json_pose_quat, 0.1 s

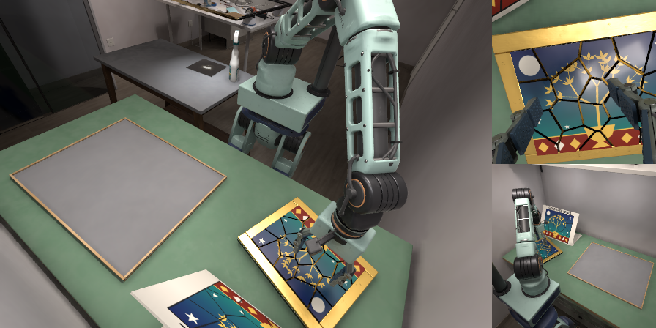R 442 392 82, 1 0 -100, -17 -98 0, 94. Base. Camera 754 327 628, -62 -33 -71, -56 82 11
{"arm": {"position": [0.442, 0.392, 0.082], "rotation": [0.002, -0.996, 0.087, -0.004], "gripper": 0.094}, "base": [0.000, 0.000, 0.000]}

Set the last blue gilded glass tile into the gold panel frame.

{"arm": {"position": [0.421, 0.394, 0.117], "rotation": [0.002, -0.996, 0.087, 0.001], "gripper": 0.127}}
